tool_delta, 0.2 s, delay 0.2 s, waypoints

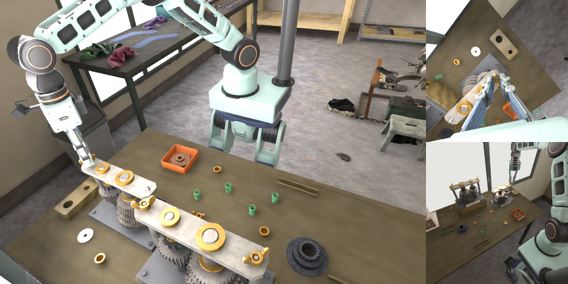R -373 450 505, 0 100 0, -52 0 85, 17. Base. Camera 649, -5 64 77, 100 7 0

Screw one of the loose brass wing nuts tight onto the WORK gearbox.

R500500500500500544483 B500501500
